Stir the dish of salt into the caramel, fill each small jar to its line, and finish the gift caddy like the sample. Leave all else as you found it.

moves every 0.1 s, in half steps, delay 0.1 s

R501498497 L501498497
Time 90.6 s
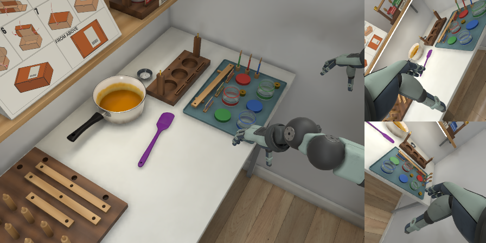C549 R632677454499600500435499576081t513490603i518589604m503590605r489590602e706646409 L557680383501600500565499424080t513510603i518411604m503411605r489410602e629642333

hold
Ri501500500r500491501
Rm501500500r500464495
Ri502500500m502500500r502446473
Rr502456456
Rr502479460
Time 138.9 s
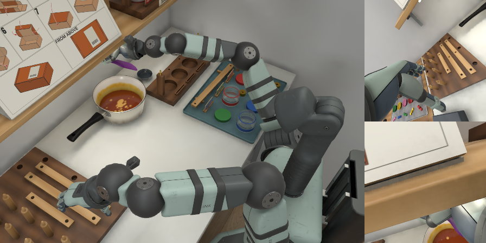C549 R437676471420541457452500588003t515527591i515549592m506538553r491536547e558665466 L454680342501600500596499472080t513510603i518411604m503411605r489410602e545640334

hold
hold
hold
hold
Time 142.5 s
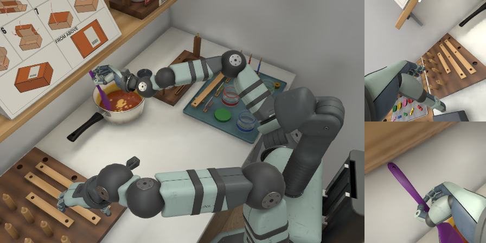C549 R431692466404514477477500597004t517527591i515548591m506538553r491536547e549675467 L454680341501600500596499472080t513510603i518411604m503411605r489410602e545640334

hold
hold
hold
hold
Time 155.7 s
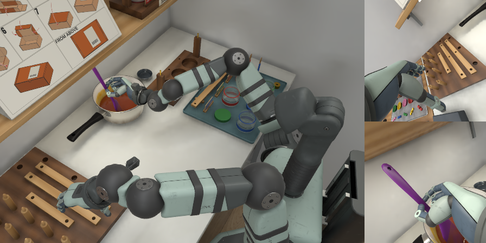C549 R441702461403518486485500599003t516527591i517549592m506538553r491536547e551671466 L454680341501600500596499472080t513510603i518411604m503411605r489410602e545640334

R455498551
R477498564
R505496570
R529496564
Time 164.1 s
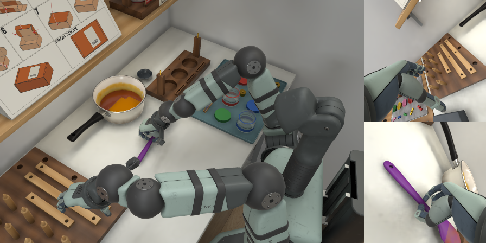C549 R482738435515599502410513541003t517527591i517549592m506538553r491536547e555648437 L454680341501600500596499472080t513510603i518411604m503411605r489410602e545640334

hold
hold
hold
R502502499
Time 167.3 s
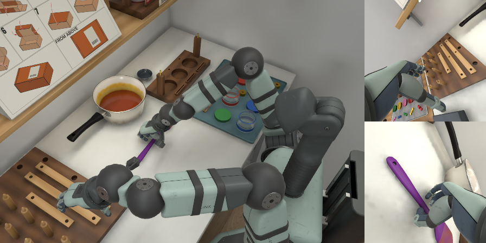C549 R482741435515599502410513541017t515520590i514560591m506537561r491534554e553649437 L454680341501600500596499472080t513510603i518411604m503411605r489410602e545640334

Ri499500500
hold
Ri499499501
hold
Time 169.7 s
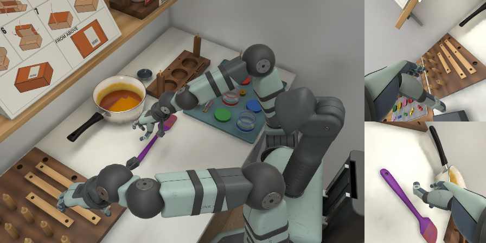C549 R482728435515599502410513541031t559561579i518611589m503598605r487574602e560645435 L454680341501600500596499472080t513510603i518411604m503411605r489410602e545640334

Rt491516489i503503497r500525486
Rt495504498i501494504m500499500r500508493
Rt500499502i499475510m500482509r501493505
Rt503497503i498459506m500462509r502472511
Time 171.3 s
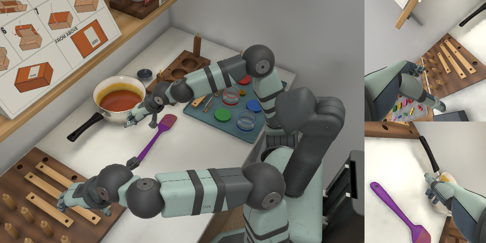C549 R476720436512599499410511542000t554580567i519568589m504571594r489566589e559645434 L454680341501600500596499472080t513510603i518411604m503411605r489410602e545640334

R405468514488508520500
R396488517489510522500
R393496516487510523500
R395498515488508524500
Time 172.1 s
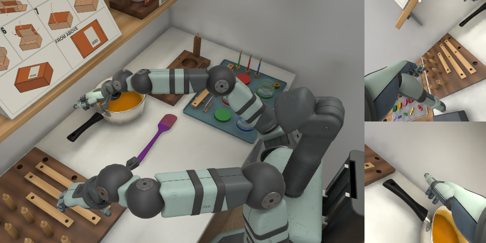C549 R431712441480596481415493552000t554580567i519568589m504571594r489566589e535663434 L454680341501600500596499472080t513510603i518411604m503411605r489410602e545640334

R488498502498502505500
hold
hold
R502498499
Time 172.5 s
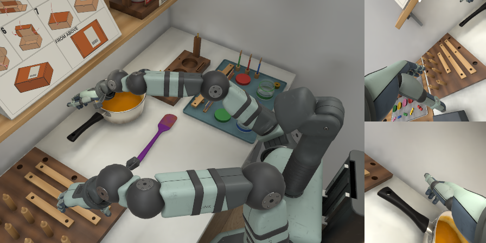C549 R427711442477595480416491553000t554580567i519568589m504571594r489566589e532668433 L454680341501600500596499472080t513510603i518411604m503411605r489410602e545640334

hold
R501508497
R500528491500498500500
R497548486500496500500
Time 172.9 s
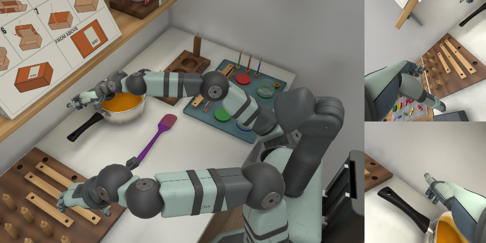C549 R427712442477595480416491553000t554580567i519568589m504571594r489566589e531668433 L454680341501600500596499472080t513510603i518411604m503411605r489410602e545640334

R495560482500496500500
R495562482
R495558482
R501548481
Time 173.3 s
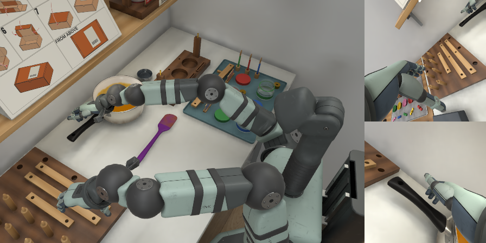C549 R425725438478595479415491552000t554580567i519568589m504571594r489566589e529672434 L454680341501600500596499472080t513510603i518411604m503411605r489410602e545640334

R513532482
R523516483
R524504485
R519500490
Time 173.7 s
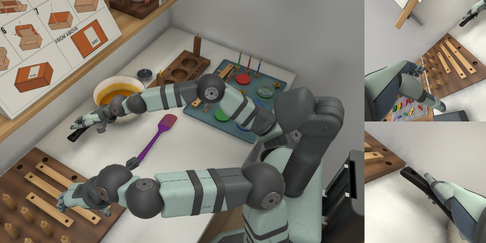C549 R428732434477595479415491552000t554581567i519568589m504571594r489566589e529672434 L454680341501600500596499472080t513510603i518411604m503411605r489410602e545640334

R511502494
hold
hold
hold
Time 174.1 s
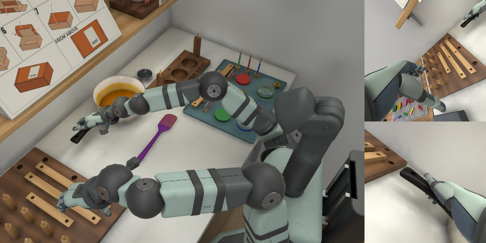C549 R429732433477595479415491552000t554581567i519568589m504571594r489566589e531670435 L454680341501600500596499472080t513510603i518411604m503411605r489410602e545640334

hold
R500500500i500493497m500492496r501493497
Ri499489494m500487493r501489493
R498500501i499490494r501489493
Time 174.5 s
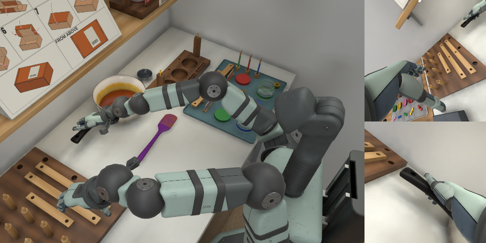C549 R429732433477595479415491552000t554581567i519564587m504567592r489562587e531670435 L454680341501600500596499472080t513510603i518411604m503411605r489410602e545640334

R498500501i500491493m501490492r500490492
R498502501i500492492m501491491r500491492
Ri500493492m500492491r500492491
R500500500i500494492m500493491r500494491
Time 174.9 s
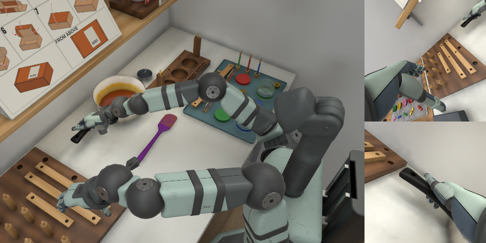C549 R428732434477595479415491552000t554581567i519552577m505553581r490549577e530671435 L454680341501600500596499472080t513510603i518411604m503411605r489410602e545640334

R498500501i500495491m500494491r500495491
Ri500499500m500494490r500495491
R499500503i500501502m500494490r500495490
R499498503m500495490r500501501
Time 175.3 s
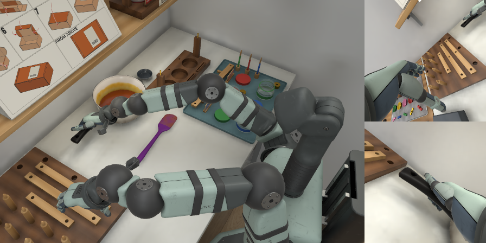C549 R428733434478595479415491551000t554581567i519547572m504546570r490542566e529672434 L454680341501600500596499472080t513510603i518411604m503411605r489410602e545640334

Ri500499499m500500499r500500499
R501496502m500500499r500500499
R501496502i500498497m500499498r500499498
R498498501i500498496m500499497r500499497
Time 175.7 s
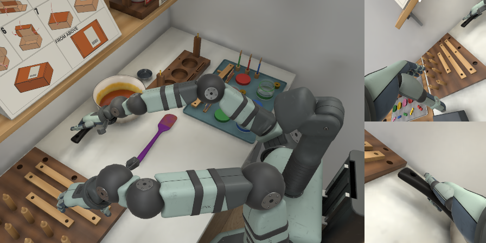C549 R427733434477595479415491552000t554581566i519547572m504543568r490541566e529672435 L454680341501600500596499472080t513510603i518411604m503411605r489410602e545640334

R498498501i500498496m500499496r500499497
Ri500498496m500499496r500499497
R501498502i500498496m500499496r500499496
R499498503i500498496m500499496
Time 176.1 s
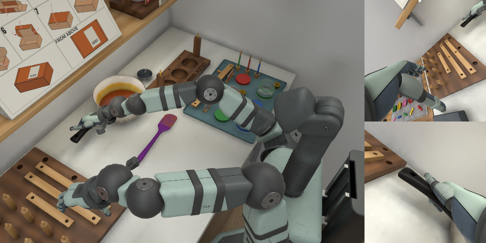C549 R426733434477595479415491552000t554581566i519545569m504542566r490540564e529673434 L454680341501600500596499472080t513510603i518411604m503411605r489410602e545640334

Ri500498496m500499496r500499496
R501498502m500499496
R501498502i500498496m500499495
R501498502r500499496
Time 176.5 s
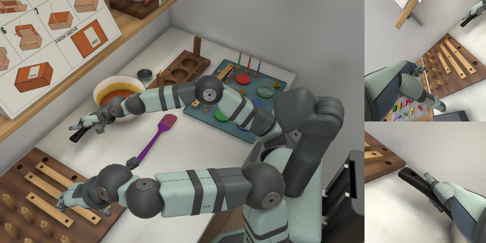C549 R425733435477595478415491552000t555581566i519544567m504541565r490539563e528674435 L454680341501600500596499472080t513510603i518411604m503411605r489410602e545640334

R500498500
R500498500i500498496m500499495
R501498502r500499496
R501498502
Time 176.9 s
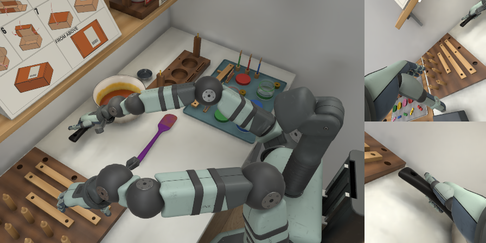C549 R425733435476595478415491552000t555581566i519543566m504540564r490538562e528675434 L454680341501600500596499472080t513510603i518411604m503411605r489410602e545640334

R501498502
R501498502508500502500i500498496m500499495
R501498502511500508500
R499498503513500511500r500500496
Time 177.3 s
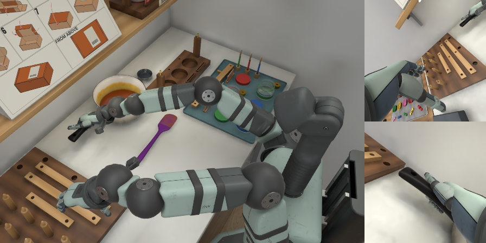C549 R424734436474594479415488551000t555581566i519542566m504539563r490537561e528675435 L454680341501600500596499472080t513510603i518411604m503411605r489410602e545640334

R496498502515500515500i500499496r500500496
R496498502516500517500r500500496
R497498504516500517500i500499495m500500495r500500496
R497498504516500517500m500500495r500500496
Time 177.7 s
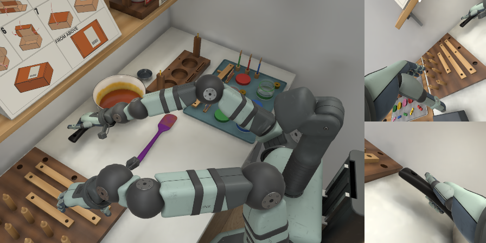C549 R422734436462591486418473551000t554581565i519541566m504538563r490536560e529674435 L454680341501600500596499472080t513510603i518411604m503411605r489410602e545640334

R497500504516500517500i500499495m500500495r500500496
R498500501514498513500m500500495r500500496
R499498503512498510500i500499495m500500495r500500496
Rm500500495r500500496
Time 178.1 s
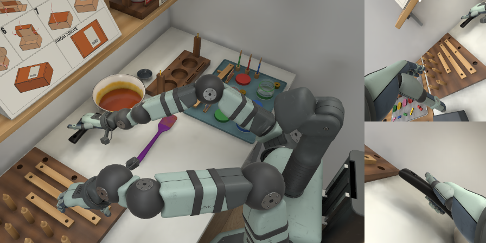C549 R421734437452587492422461549000t554582565i518540565m504536562r490534559e529674435 L454680341501600500596499472080t513510603i518411604m503411605r489410602e545640334

R503498501507500501500m500501494
Ri500500494m500501494r500500496
Rm500501494
Rr500500496
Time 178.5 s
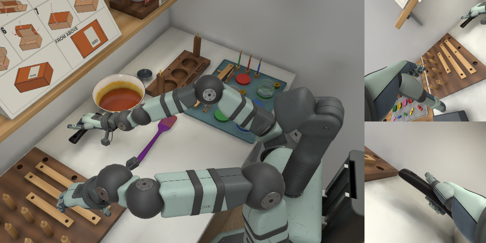C549 R421734437449586494423458548000t554582565i518538565m504535561r490533558e528674435 L454680341501600500596499472080t513510603i518411604m503411605r489410602e545640334

Ri501500494m500501494
Rr500501496
R506492499
Ri500500494m500501494r500501495
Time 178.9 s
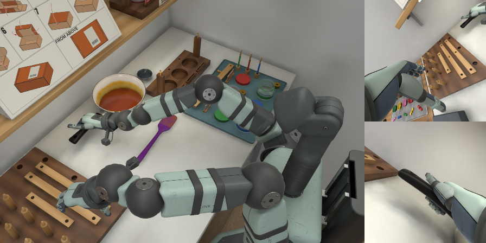C549 R421734437449586493423458548000t553582565i519538564m504535560r490532557e529674435 L454680341501600500596499472080t513510603i518411604m503411605r489410602e545640334

hold
hold
hold
hold
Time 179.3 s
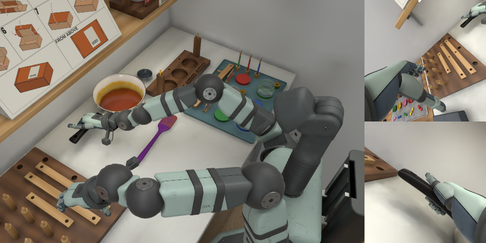C549 R421734437449586493423458548000t553582565i518538564m504534560r490532557e529673436 L454680341501600500596499472080t513510603i518411604m503411605r489410602e545640334

Rr500501495
hold
hold
hold
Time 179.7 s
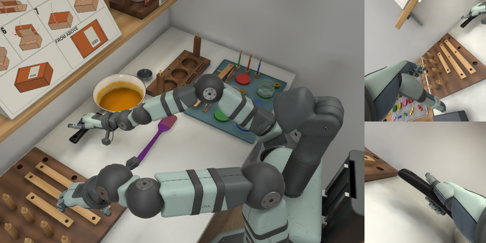C549 R421734437449585493423458548000t553582565i518537564m504534560r490532557e529673436 L454680341501600500596499472080t513510603i518411604m503411605r489410602e545640334

hold
hold
hold
hold
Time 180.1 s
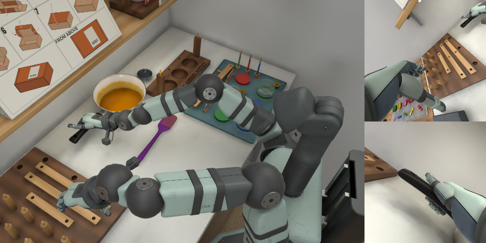C549 R421734437448585493423458548000t553582565i518537564m504534560r490532557e529673436 L454680341501600500596499472080t513510603i518411604m503411605r489410602e545640334

hold
hold
hold
hold
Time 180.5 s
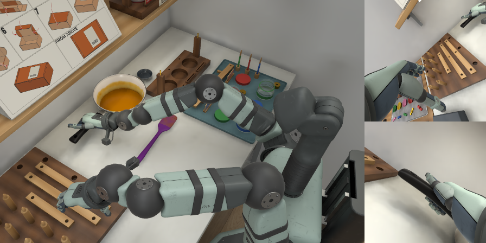C549 R421734437448585493423458548000t553582565i518537564m504534560r490532557e529673436 L454680341501600500596499472080t513510603i518411604m503411605r489410602e545640334

hold
hold
hold
hold
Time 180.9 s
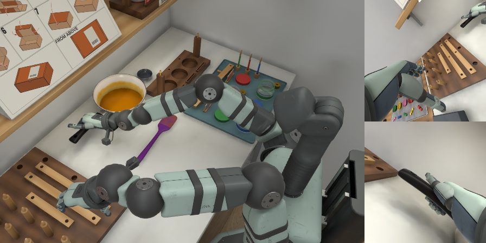C549 R421734437448585493423458548000t553582565i518537564m504534560r490532557e529673436 L454680341501600500596499472080t513510603i518411604m503411605r489410602e545640334

hold
Rr500501495
Rt502498501i500500495m500501495r500501497
Ri500503504m500504508r500504508
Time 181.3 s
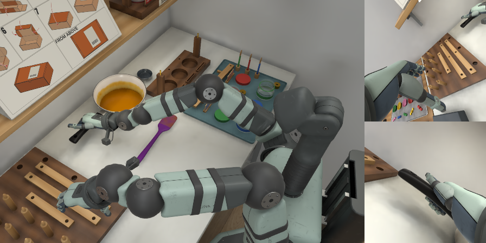C549 R421734437448585493423458548000t553582565i518537564m504534560r490532557e529673436 L454680341501600500596499472080t513510603i518411604m503411605r489410602e545640334

Ri500513515m500517524r499517524
Ri501522520m500527528r499527527
Rt501499501i501521516m500527522r499525521
Rt500499501i501513508r499515508
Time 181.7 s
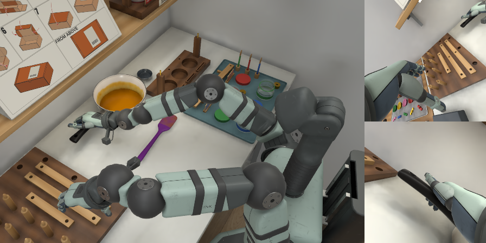C549 R421732438449586495423457547000t554581566i518548578m504547581r490545578e529673435 L454680341501600500596499472080t513510603i518411604m503411605r489410602e545640334

Ri500508503m500509503r500507503
Rt500499501
R504502498501500497500
R505502497498498496500
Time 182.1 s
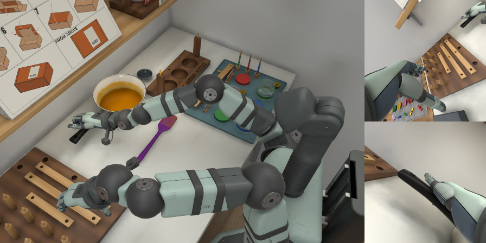C549 R421733437450586495422458547000t554580567i519563587m504565591r489561587e529673435 L454680341501600500596499472080t513510603i518411604m503411605r489410602e545640334

R505500497497498495500
R506500499496500493500
R507498496495500491500t501500501
R507498496496498493500
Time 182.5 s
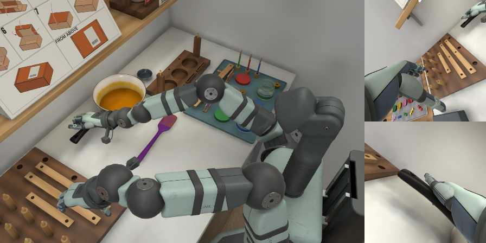C549 R422733437454589493420462547000t554580567i519564587m504566591r489561587e529673435 L454680341501600500596499472080t513510603i518411604m503411605r489410602e545640334

R506498499496498493500
R506500499496498493500
R507500501496498493500t501499500
R507500501496498493500
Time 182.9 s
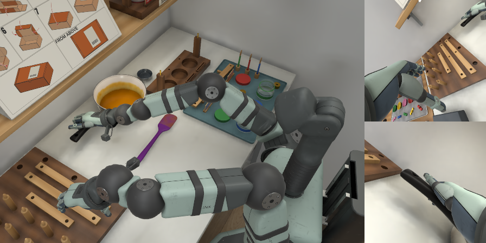C549 R423732436459591489417468547000t555580568i519564587m504566591r489561587e530672435 L454680341501600500596499472080t513510603i518411604m503411605r489410602e545640334

R506500499496500493500
R505500497496500493500
R507500496496498493500t499500499
R508498498496498493500t499501499
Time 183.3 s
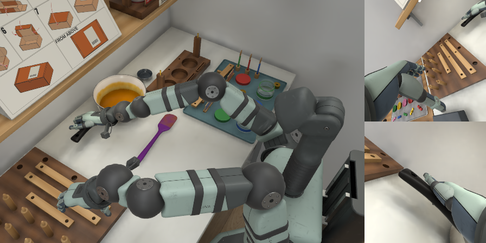C549 R424732436464592486416474547000t556579568i519564587m504566591r489561587e530672436 L454680341501600500596499472080t513510603i518411604m503411605r489410602e545640334

R508496498496498493500t499501499
R507496496497500495500t499501500
R509496495497500495500
R512496496497500495500
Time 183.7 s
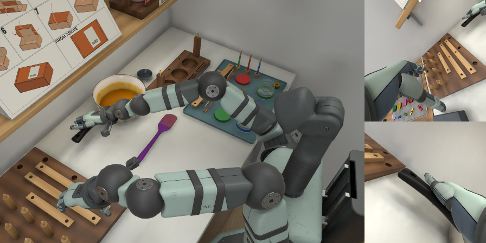C549 R426732435469594483414480547000t554581567i519564587m504566591r489561587e530671436 L454680341501600500596499472080t513510603i518411604m503411605r489410602e545640334

R512496496497500495500
R512494496497500495500
R513494495496500493500t501499500
R513496495496500493500
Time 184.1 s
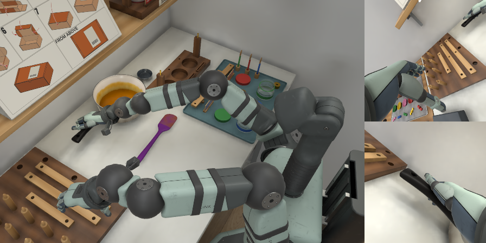C549 R428732435473595481413485547000t553581567i519564587m504566591r489561587e531670436 L454680341501600500596499472080t513510603i518411604m503411605r489410602e545640334

R512498496497500495500
R512496496497500495500
R510496497497500495500
R507498496
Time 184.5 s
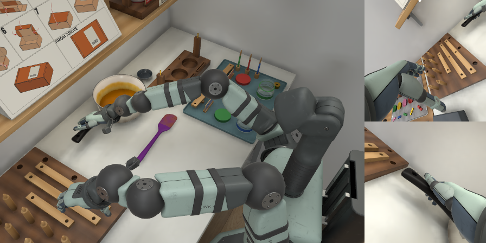C549 R430731434477595479413489547000t554580567i519564587m504566591r489561587e532669436 L454680341501600500596499472080t513510603i518411604m503411605r489410602e545640334

hold
Rt500500501
hold
hold
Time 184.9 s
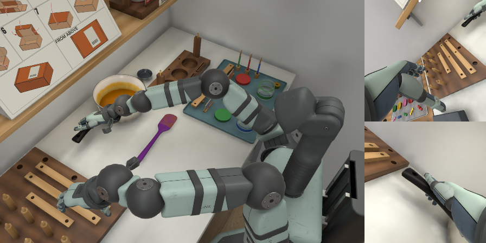C549 R430731433478595479413491548000t555580567i519564587m504566591r489561587e532669436 L454680341501600500596499472080t513510603i518411604m503411605r489410602e545640334

hold
R500502500
hold
hold
